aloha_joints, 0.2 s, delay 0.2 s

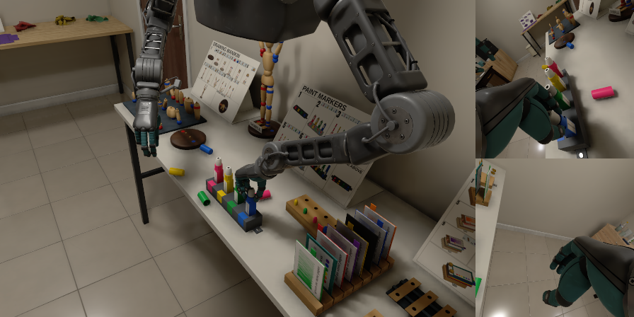R joints -28 51 -32 134 13 -45 11, 240 -141 1022, -1 0 -100, 71 70 0, 40, tips 15 19 125, 23 74 125, 6 75 125, -10 40 66. L joints 22 56 -107 117 -5 -23 20, 81 113 908, 0 0 -100, -7 100 0, 17, tips 17 -30 124, 24 -63 126, 6 -62 125, -11 -43 56. Torso joints 631. Base. Camera 683 705 1585, -57 -62 -54, -74 67 1
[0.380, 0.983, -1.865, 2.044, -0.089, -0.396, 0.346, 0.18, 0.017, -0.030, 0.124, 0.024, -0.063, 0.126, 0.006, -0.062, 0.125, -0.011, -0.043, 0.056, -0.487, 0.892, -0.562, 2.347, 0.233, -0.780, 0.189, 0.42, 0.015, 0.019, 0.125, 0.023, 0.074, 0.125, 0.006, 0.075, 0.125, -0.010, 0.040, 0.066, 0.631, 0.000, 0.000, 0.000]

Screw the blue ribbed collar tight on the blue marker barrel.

[0.389, 0.982, -1.874, 2.044, -0.082, -0.394, 0.338, 0.17, 0.017, -0.029, 0.124, 0.025, -0.064, 0.126, 0.006, -0.062, 0.125, -0.011, -0.043, 0.056, -0.488, 0.892, -0.562, 2.347, 0.231, -0.780, 0.189, 0.42, 0.015, 0.019, 0.125, 0.023, 0.074, 0.125, 0.006, 0.075, 0.125, -0.010, 0.040, 0.066, 0.631, 0.000, 0.000, -0.001]
